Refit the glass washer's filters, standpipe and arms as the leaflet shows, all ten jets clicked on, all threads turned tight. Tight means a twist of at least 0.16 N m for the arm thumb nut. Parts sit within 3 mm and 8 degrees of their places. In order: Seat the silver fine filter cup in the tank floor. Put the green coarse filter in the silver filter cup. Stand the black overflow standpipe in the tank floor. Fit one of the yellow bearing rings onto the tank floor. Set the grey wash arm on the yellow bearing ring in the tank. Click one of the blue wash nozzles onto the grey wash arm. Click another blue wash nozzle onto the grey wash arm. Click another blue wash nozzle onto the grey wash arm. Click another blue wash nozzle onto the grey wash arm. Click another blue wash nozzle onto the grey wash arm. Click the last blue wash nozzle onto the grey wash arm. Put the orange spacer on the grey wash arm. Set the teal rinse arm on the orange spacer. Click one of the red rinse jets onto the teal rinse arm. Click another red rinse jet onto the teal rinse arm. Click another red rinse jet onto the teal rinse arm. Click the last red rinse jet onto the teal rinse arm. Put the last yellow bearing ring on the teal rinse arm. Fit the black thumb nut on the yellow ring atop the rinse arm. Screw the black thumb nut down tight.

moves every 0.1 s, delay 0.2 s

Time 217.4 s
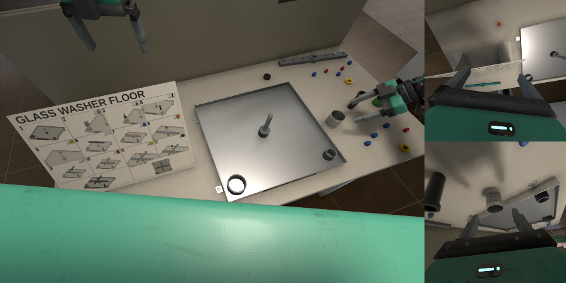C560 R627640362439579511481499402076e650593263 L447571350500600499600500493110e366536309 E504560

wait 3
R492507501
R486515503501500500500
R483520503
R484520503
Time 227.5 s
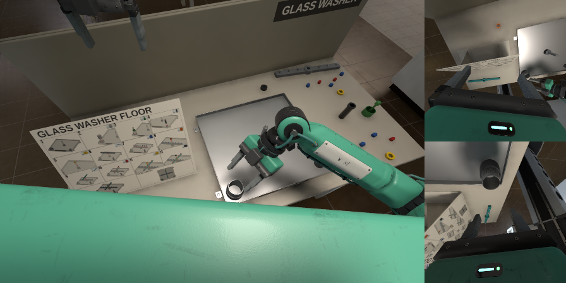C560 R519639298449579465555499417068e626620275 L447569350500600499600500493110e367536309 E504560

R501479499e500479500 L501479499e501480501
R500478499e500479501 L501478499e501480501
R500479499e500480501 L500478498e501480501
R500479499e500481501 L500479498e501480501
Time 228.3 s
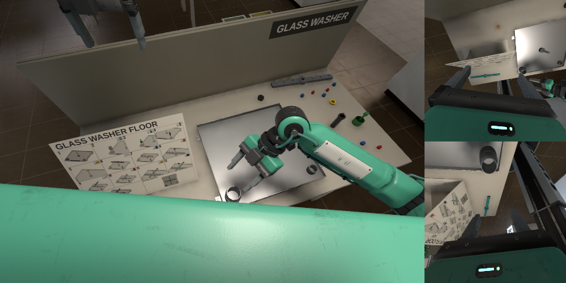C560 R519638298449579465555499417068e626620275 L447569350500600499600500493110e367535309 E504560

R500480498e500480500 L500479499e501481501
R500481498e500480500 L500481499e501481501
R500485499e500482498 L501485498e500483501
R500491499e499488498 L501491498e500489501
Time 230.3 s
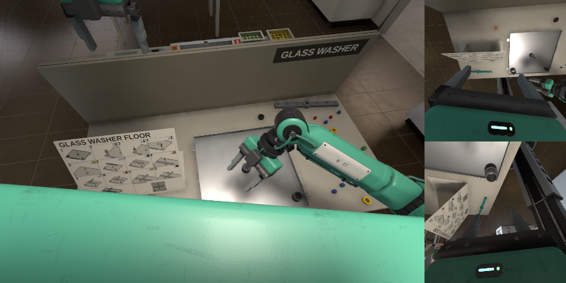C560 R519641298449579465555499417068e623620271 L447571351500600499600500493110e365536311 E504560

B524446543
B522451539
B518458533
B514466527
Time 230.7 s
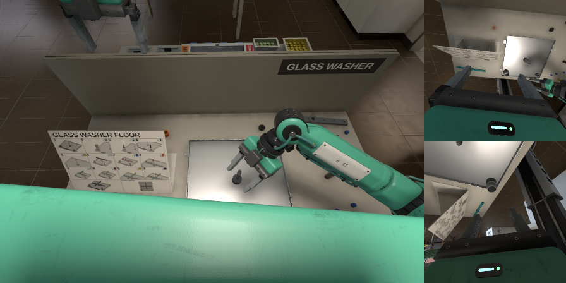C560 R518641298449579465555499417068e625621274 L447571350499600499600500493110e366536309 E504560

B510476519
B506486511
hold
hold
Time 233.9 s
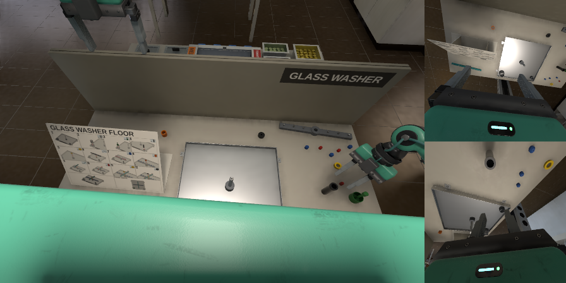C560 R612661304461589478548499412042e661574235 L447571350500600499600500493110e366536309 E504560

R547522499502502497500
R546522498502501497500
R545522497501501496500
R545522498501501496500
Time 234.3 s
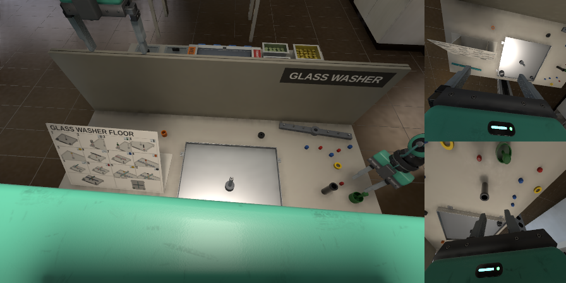C560 R633671304464591481546500411042e661573234 L447571350500600499600500493110e366536309 E504560

R542521498502501497500
R531518498502501497500
R520513498
R509506498
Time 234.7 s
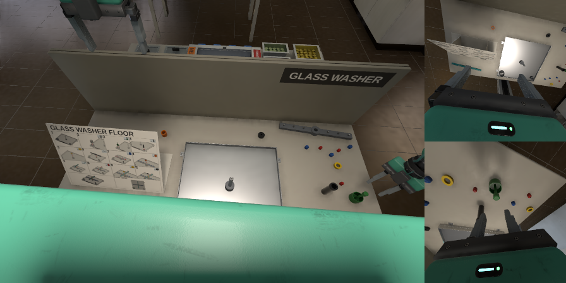C560 R653681303468593484545500410042e660577235 L447571350500600499600500493110e366536309 E504560

hold
hold
hold
R499499499
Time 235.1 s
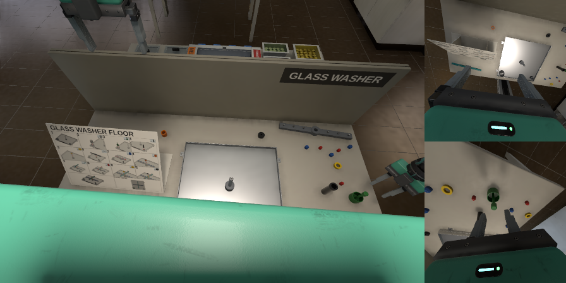C560 R656684303469594484544500410042e660580235 L447571350500600499600500493110e366536309 E504560

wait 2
R498499500
hold
R498498499
hold
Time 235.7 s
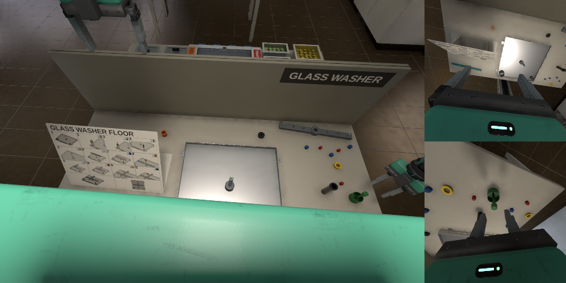C560 R656684303469594484544499410042e660580235 L447571350500600499600500493110e366536309 E504560

hold
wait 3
R496507498
R493516497
R491521496
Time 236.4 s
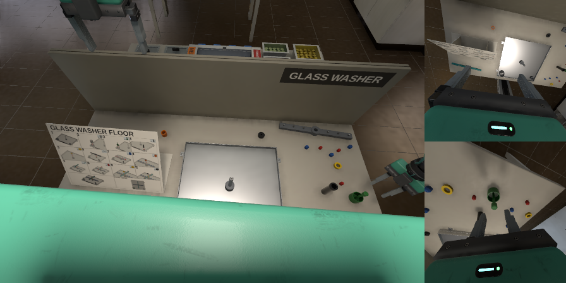C560 R656684303469594484544499410042e660580235 L447571350500600499600500493110e366536309 E504560

R491522496
R491520496
R493515496
R496508498
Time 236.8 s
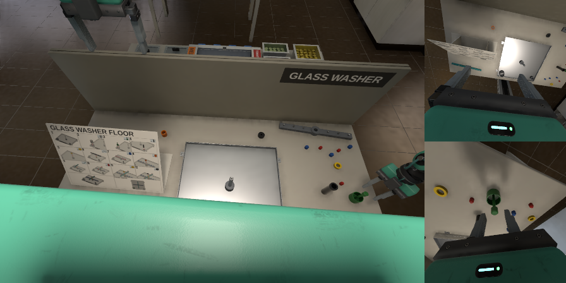C560 R653693302469594484545499410042e658586236 L447571350500600499600500493110e366536309 E504560

hold
hold
R499498499500501500460
R499498499500501500460
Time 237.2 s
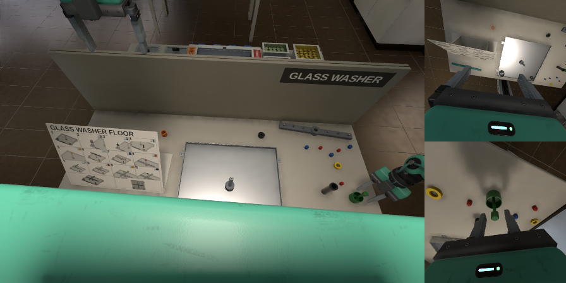C560 R651697301469594484545500410042e657589237 L447571350500600499600500493110e366536309 E504560

R499499499500500500460
R499499499500499500479
hold
hold
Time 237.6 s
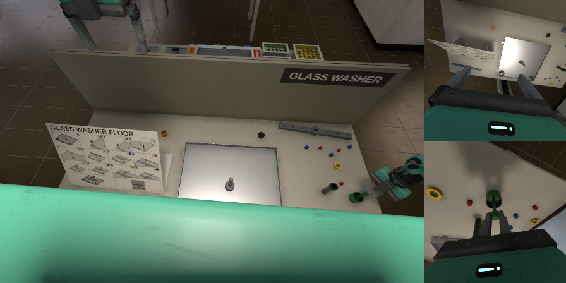C560 R651697301469594484544499410016e657589237 L447571350500600499600500493110e366536309 E504560

hold
hold
R499493499
R499486499
R497476498
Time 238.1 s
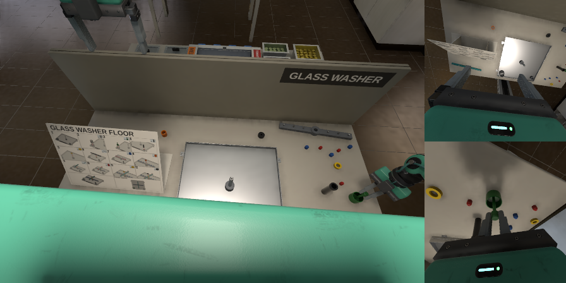C560 R651697301469594484545499410016e657589237 L447571350500600499600500493110e366536309 E504560

R492468498
R482461498
R470459497
R460465496
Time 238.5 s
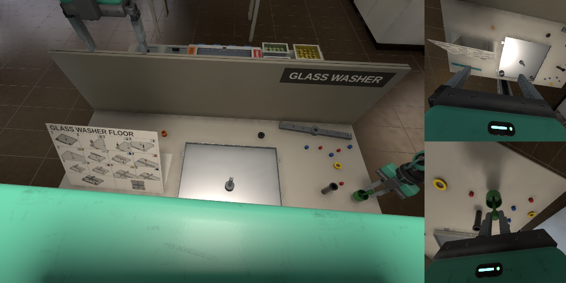C560 R649686301469594484544499410016e659581235 L447571350500600499600500493110e366536309 E504560

R453474496
R450481495
R448485495
R447489494
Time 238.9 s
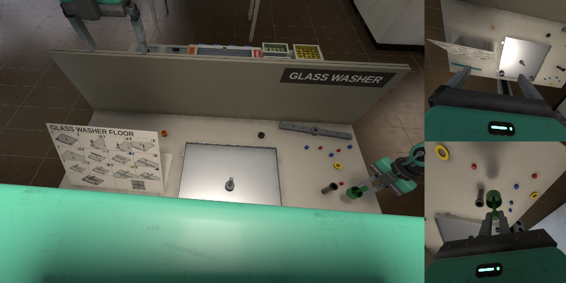C560 R631672300469594484545499410016e662569232 L447571350500600499600500493110e366536310 E504560

R447492494
R447494493
R447495493
R447496493
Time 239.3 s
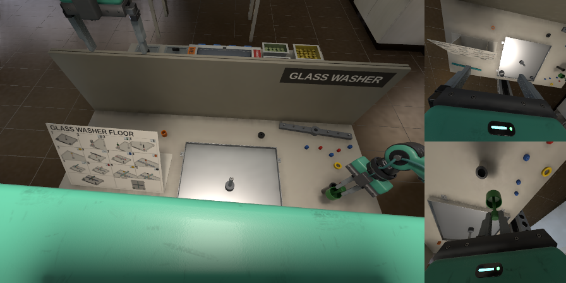C560 R605668297469594484544499410016e662573233 L447571350500600499600500493110e366536310 E504560

R447497493
R447499493
R446499493
R447499492
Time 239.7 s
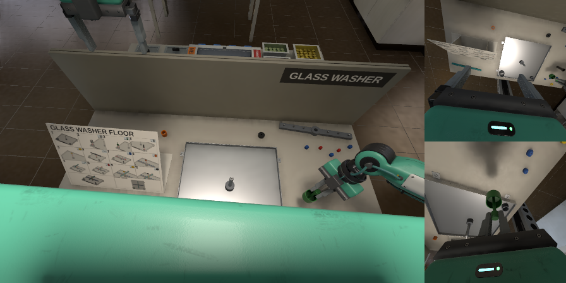C560 R585667295469594484544499410016e659582236 L447571350500600499600500493110e366536310 E504560

R447500492
R447501492
R447502492
R447502492
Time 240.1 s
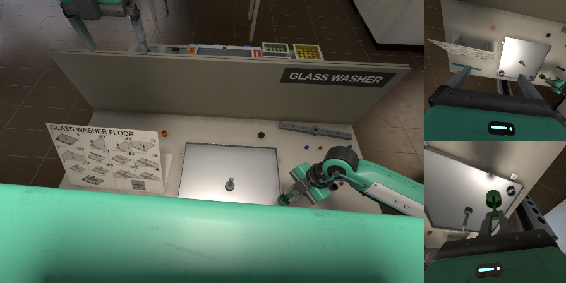C560 R562667291469594484544499410016e652600241 L447571350500600499600500493110e366536309 E504560

R448502492
R448502492
R448503491
R448504491500501500500
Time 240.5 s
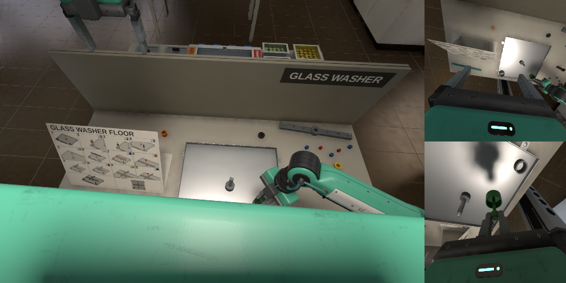C560 R539668288469594484544499410016e638619249 L447571350500600499600500493110e367536309 E504560

R448504492
R448504492
R448504492
R448505491
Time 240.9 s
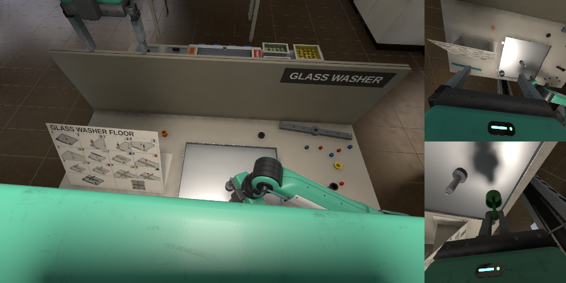C560 R515670285469594484544499410016e619634257 L447571350500600499600500493110e367536309 E504560

R449506491e450519508
R451506492e452516505
R454507492e456512505
R465507493e467507503
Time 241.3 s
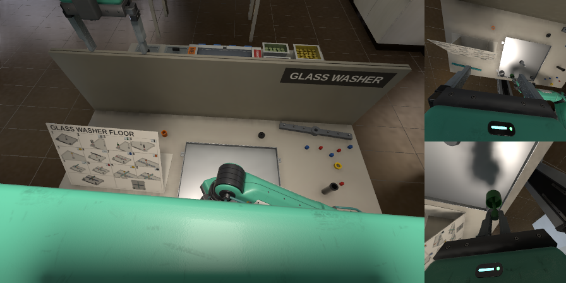C560 R492673281470594484544499410016e597644262 L447571350500600499600500493110e367536309 E504560

R478506496e479504501
R491504498
R498501498
hold
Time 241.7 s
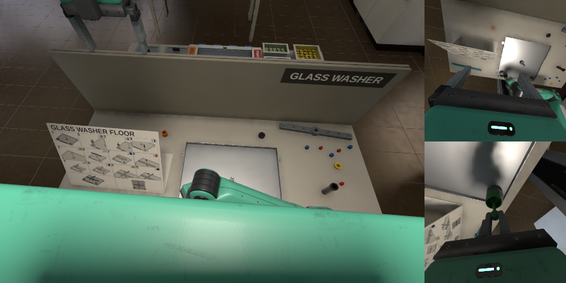C560 R479676279470594484544499410016e583648263 L447571350500600499600500493110e367536309 E504560

hold
hold
hold
R502499499
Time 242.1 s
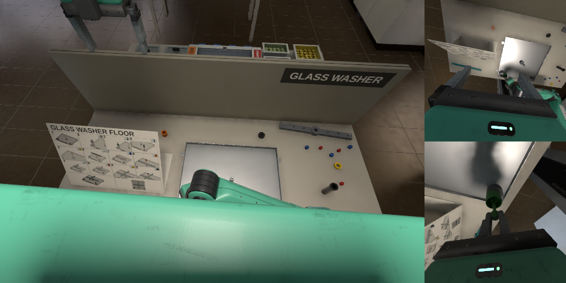C560 R478676279469594484544499410016e581648263 L447571350500600499600500493110e367536309 E504560

R503499499
hold
hold
hold
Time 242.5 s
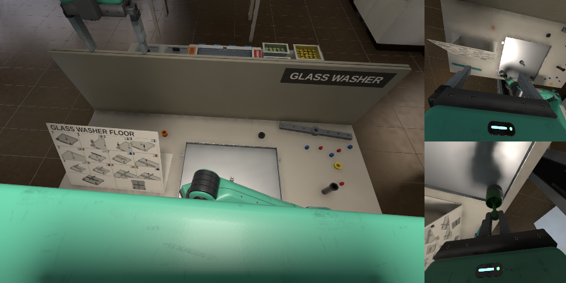C560 R479676279469594484544499410016e582648262 L447571350500600499600500493110e367536309 E504560

hold
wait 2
R495500496
R488501492
R485501490
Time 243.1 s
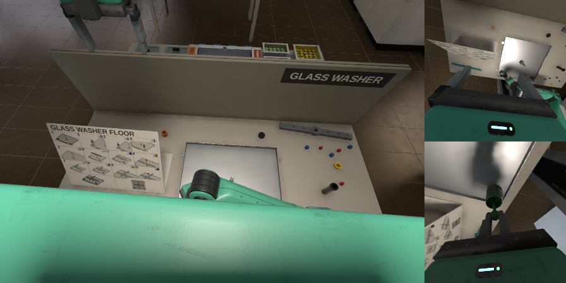C560 R478676279469594484544499410016e582648262 L447571350500600499600500493110e367536309 E504560

R487501491
R493504495
R499508498
R502512499
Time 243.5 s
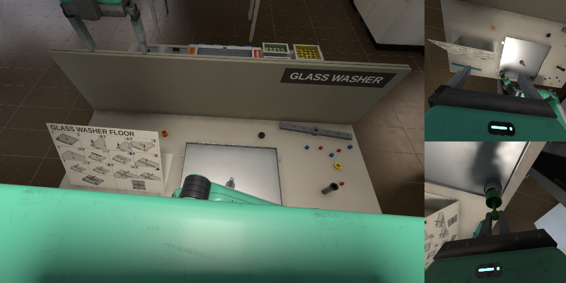C560 R472677276469594484544499410016e577649262 L447571350500600499600500493110e367536309 E504560

R502515499
R501521498
R501527499e502502493
R501525499e501502493
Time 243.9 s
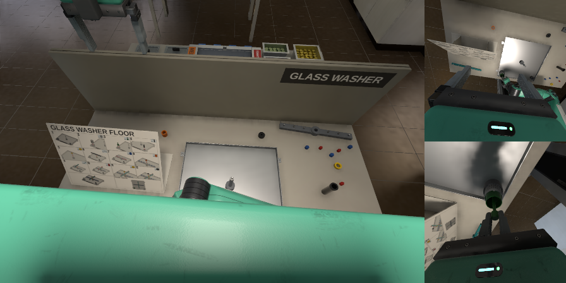C560 R472685276469594484544499410016e578649261 L447571350500600499600500493110e367536310 E504560

R501519499
R501511499
hold
hold
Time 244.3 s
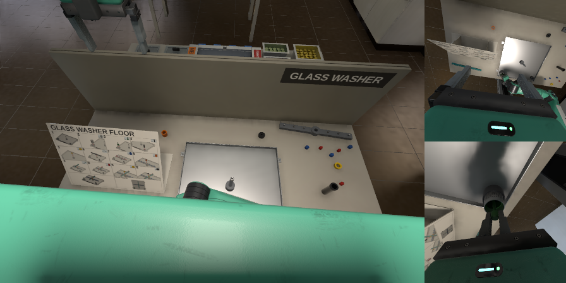C560 R472692276469594484544499410016e578650259 L447571350500600499600500493110e367536310 E504560

hold
R501500499500500500519
hold
hold
hold
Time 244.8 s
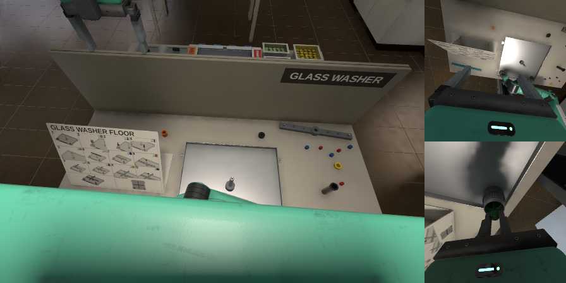C560 R472693276469594484544499410029e578650259 L447571350500600499600500493110e367536310 E504560

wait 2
R501490499
R504480499501500500519
R518477502500503501500
R534479505499505501500e530496495
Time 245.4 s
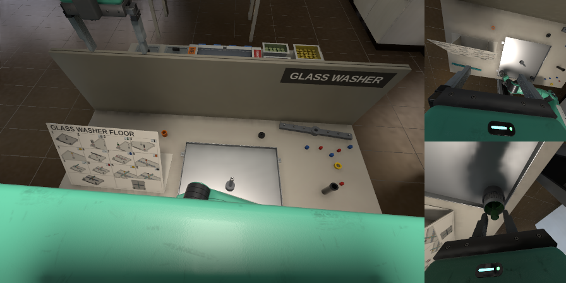C560 R472691276469594484544499410035e578649259 L447571350500600499600500493110e367536310 E504560

R544481507499506501500e539493492
R548482508500507501500e544490491
R550483508500507502500e546486490
R550484508499507502500e547484488
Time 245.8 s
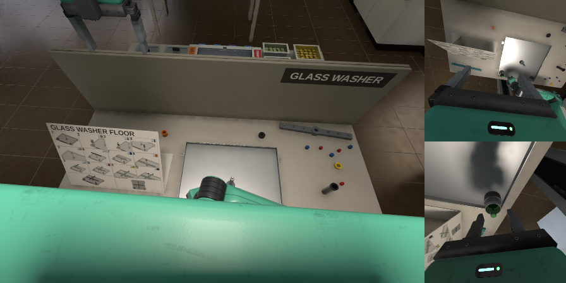C560 R485682278467593486538499407054e590647257 L447571350500600499600500493110e367536310 E504560

R550486508499507501500
R550488508500507501500
R551489508500507501500
R551490508499507501500
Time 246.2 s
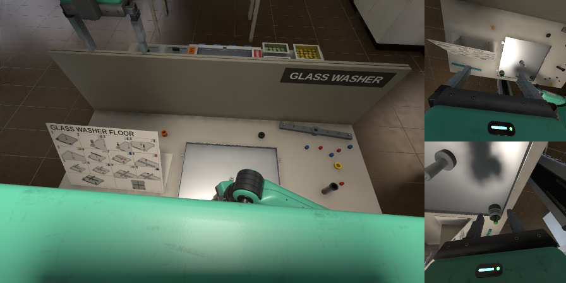C560 R507675282464592489527499404054e611640252 L447571350500600499600500493110e367536309 E504560

R551492509500507502500
R552493509500507502500
R552494508500507501500
R551495509500507501500
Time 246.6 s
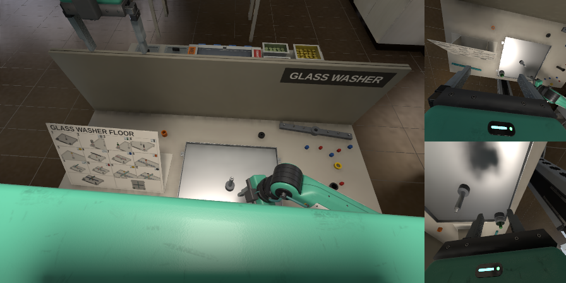C560 R529671287460592493517500401054e631626245 L447571350500600499600500493110e367536309 E504560

R551497509500507502500
R552498509500507502500
R552499509500507501500
R551500510500507501500
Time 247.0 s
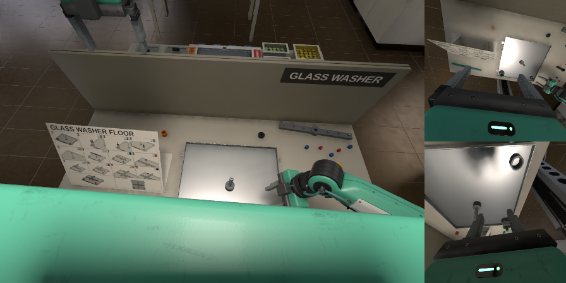C560 R552669291457590497506500400054e648607237 L447571350500600499600500493110e367536310 E504560

R551501509500507502500
R551502509500507501500
R551503510500507501500
R551505509500507501500
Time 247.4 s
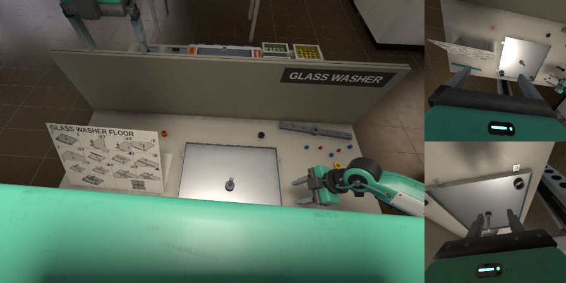C560 R575669296455589501495499400054e658585231 L447571350500600499600500493110e366536310 E504560

R551507509501507501500
R551509509501507502500
R550511509500507502500
R549513509500507501500
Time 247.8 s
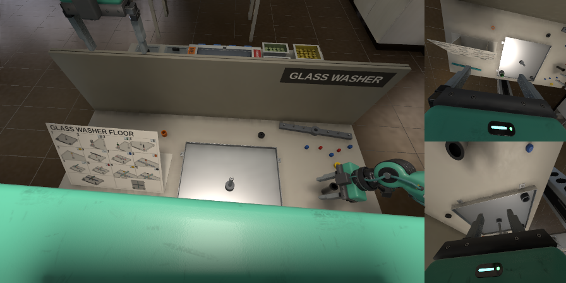C560 R598671301454588507484499401054e662571230 L447571350500600499600500493110e366536310 E504560

R547515509501507501500
R543518508501507501500
R531518505500505500500
R518515502500504500500
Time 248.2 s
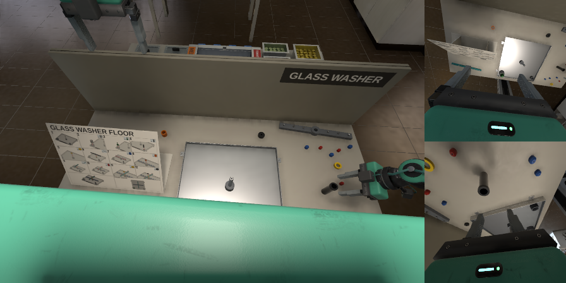C560 R622679306452587513472499404054e662571229 L447571350500600499600500493110e366536309 E504560

R507508501
hold
hold
R499499499
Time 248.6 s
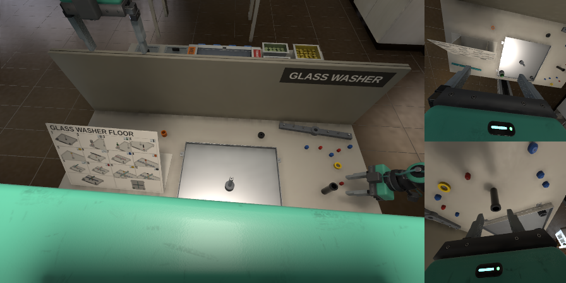C560 R629684307452586515468499405054e661575229 L447571350500600499600500493110e366536310 E504560

hold
hold
hold
hold
hold
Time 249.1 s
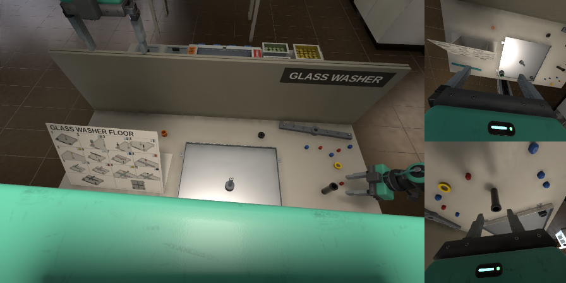C560 R629684307453587515468499405054e661575229 L447571350500600499600500493110e366536310 E504560

hold
R498498499
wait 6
R493507500
R487515501
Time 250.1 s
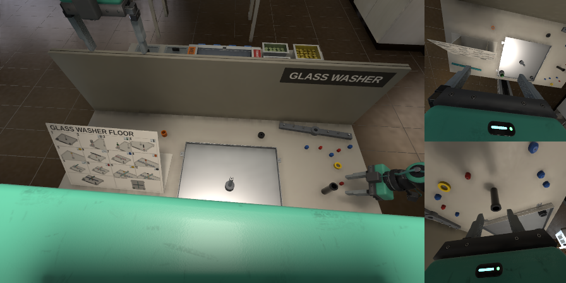C560 R629684307453587515468499405054e661575229 L447571350500600499600500493110e366536310 E504560

R485520502
R486521503
R487519504
R490516502
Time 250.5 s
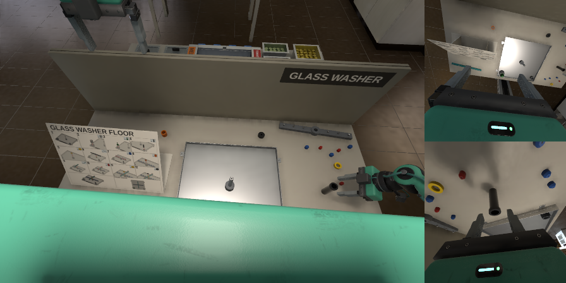C560 R624691308452587515468499405054e659582229 L447571350500600499600500493110e366536310 E504560

R494509500
hold
hold
R500498499500500500460
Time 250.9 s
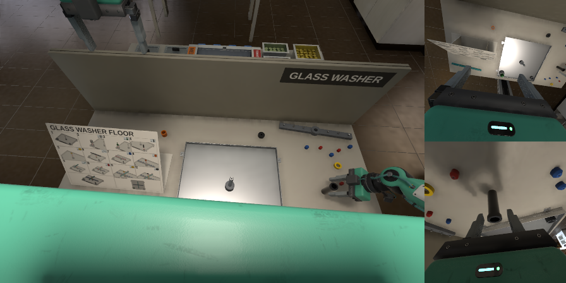C560 R621697309453587515468499405054e657590230 L447571350500600499600500493110e366536309 E504560

R500499499500500500460
R500499500500500500460
R499499499500500500490
R499499499501500500490
R499499499501500500490
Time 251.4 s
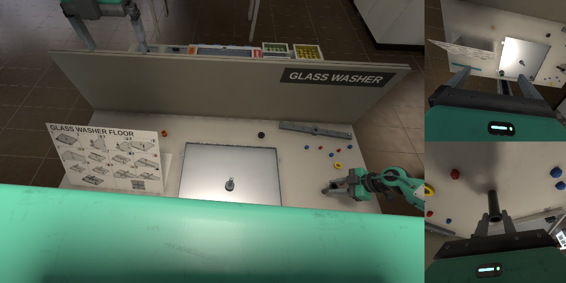C560 R621697310452587515468499405031e657590230 L447571350500600499600500493110e366536310 E504560

hold
hold
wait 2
R500493499
R498487498
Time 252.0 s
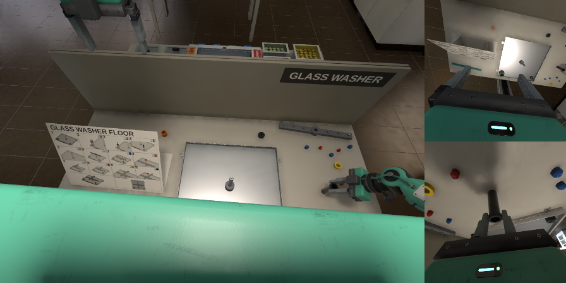C560 R621697310452586516468499405031e657589230 L447571350500600499600500493110e366536310 E504560

R490481492500498500500
R480478485500497500500
R471476477500496500500
R463476472500494500500
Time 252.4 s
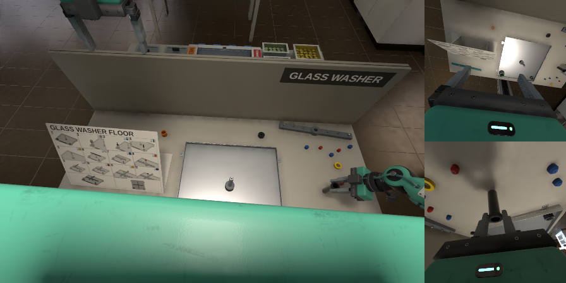C560 R619692308452586515469500405031e658585229 L447571350500600499600500493110e366536309 E504560

R459479470500494500500
R458483469500494501500
R457487468499494501500
R456491467499494500500
